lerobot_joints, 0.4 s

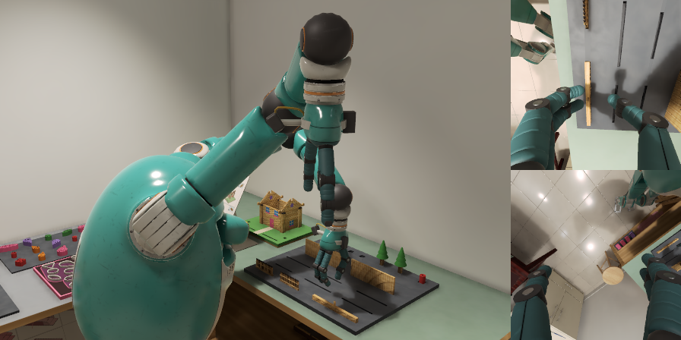R joints 143 16 84 86 49 115 3, 307 -437 525, 0 0 -100, 0 100 0, 126, tips 0 -75 146, 12 74 147, -12 74 147. L joints 104 53 -99 107 -81 66 108, 424 120 93, -4 -2 -100, 80 60 -5, 34, tips 0 26 145, 12 -25 147, -12 -25 147. Torso joints 473. Base. Camera 200 -1184 789, 1 96 -28, 100 -1 0
{"right_j1.pos": 143.0, "right_j2.pos": 16.0, "right_j3.pos": 83.9, "right_j4.pos": 85.8, "right_j5.pos": 48.6, "right_j6.pos": 115.0, "right_j7.pos": 3.4, "right_grip.pos": 100, "right_thumb_x.pos": 0.0, "right_thumb_y.pos": -74.9, "right_thumb_z.pos": 145.6, "right_index_x.pos": 11.5, "right_index_y.pos": 73.6, "right_index_z.pos": 146.7, "right_middle_x.pos": -11.5, "right_middle_y.pos": 73.6, "right_middle_z.pos": 146.7, "left_j1.pos": 104.0, "left_j2.pos": 53.4, "left_j3.pos": -99.5, "left_j4.pos": 107.4, "left_j5.pos": -81.4, "left_j6.pos": 65.6, "left_j7.pos": 108.4, "left_grip.pos": 27, "left_thumb_x.pos": 0.0, "left_thumb_y.pos": 26.1, "left_thumb_z.pos": 145.2, "left_index_x.pos": 11.5, "left_index_y.pos": -24.8, "left_index_z.pos": 146.6, "left_middle_x.pos": -11.5, "left_middle_y.pos": -25.1, "left_middle_z.pos": 146.7, "t1.pos": 473.0, "forward.pos": 0.0, "left.pos": 0.0, "turn_left.pos": 0.0}

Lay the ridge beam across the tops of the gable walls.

{"right_j1.pos": 143.2, "right_j2.pos": 16.1, "right_j3.pos": 83.8, "right_j4.pos": 85.8, "right_j5.pos": 48.5, "right_j6.pos": 115.1, "right_j7.pos": 3.3, "right_grip.pos": 100, "right_thumb_x.pos": 0.0, "right_thumb_y.pos": -74.9, "right_thumb_z.pos": 145.6, "right_index_x.pos": 11.5, "right_index_y.pos": 73.6, "right_index_z.pos": 146.8, "right_middle_x.pos": -11.5, "right_middle_y.pos": 73.6, "right_middle_z.pos": 146.8, "left_j1.pos": 102.7, "left_j2.pos": 46.1, "left_j3.pos": -100.1, "left_j4.pos": 102.3, "left_j5.pos": -83.1, "left_j6.pos": 63.4, "left_j7.pos": 112.8, "left_grip.pos": 27, "left_thumb_x.pos": 0.0, "left_thumb_y.pos": 26.2, "left_thumb_z.pos": 145.2, "left_index_x.pos": 11.5, "left_index_y.pos": -24.7, "left_index_z.pos": 146.8, "left_middle_x.pos": -11.5, "left_middle_y.pos": -24.8, "left_middle_z.pos": 147.0, "t1.pos": 472.4, "forward.pos": 0.1, "left.pos": 0.0, "turn_left.pos": 0.0}
